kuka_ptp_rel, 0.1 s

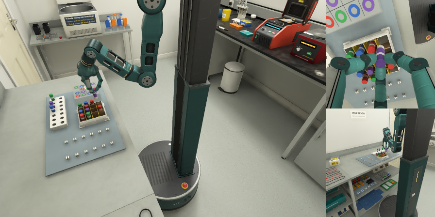R joints 7 0 132 -20 -96 -156, 385 -78 138, 1 0 -100, -77 64 -1, 13, tips 0 -16 152, 13 8 152, -12 7 152. Torso joints 775. Base. Camera 238 793 705, -19 -73 -65, -97 25 0

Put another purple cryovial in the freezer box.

PTP_REL {A1 0.10, A2 -0.23, A3 0.41, A4 0.06, A5 -0.11, A6 -0.12}
GRIP(0.4)
